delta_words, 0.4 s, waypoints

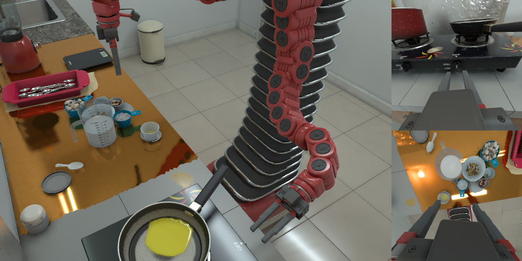R -264 523 935, 0 100 0, -26 0 96, 80. L 162 728 436, -76 31 -57, -60 -1 80, 29. Camera 799, 0 66 75, 100 0 0

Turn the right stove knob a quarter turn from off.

R right 0 L left 8 down 2 near 4 tipaway 0 close 7
